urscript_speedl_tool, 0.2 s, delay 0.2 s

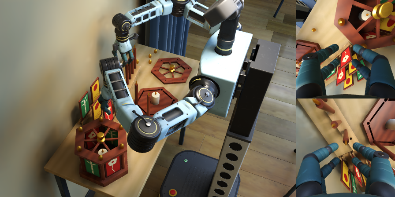R -97 1088 1273, 0 100 0, 65 0 -76, 28, tips 19 -22 131, 19 22 131, -19 21 131, -19 -22 131. L -119 1039 925, 0 100 0, -93 0 -36, 27, tips 18 22 131, 19 -22 131, -19 -22 131, -19 22 131. Base. Camera 1285, 2 73 68, 100 -2 0

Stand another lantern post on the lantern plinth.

speedl(in_tool([-0.001, -0.001, 0.061, 0.00, 0.00, 0.00]), a=5) # right
rq_move(211) # right
set_thumb([0.000, 0.020, 0.000]) # right
set_index([0.000, -0.021, -0.002]) # right
set_middle([0.000, -0.022, -0.003]) # right
set_ring([0.000, 0.019, -0.003]) # right
speedl(in_tool([0.000, 0.000, 0.000, 0.00, 0.00, 0.00]), a=5) # left
rq_move(191) # left
set_thumb([0.000, 0.000, 0.000]) # left
set_index([0.000, 0.000, 0.000]) # left
set_middle([0.000, 0.000, 0.000]) # left
set_ring([0.000, 0.000, 0.000]) # left
set_base([0.000, 0.000, 0.00])
